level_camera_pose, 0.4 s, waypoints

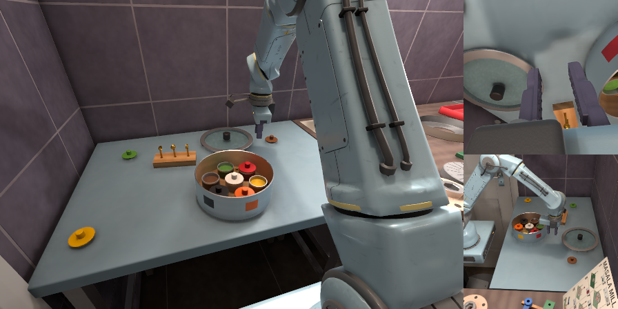R 86 299 623, -1 100 0, 4 0 -100, 28. Camera 402, 0 53 85, 100 0 0
R521575406499600500504500400028

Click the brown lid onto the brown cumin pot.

R537582435499600501503501400028
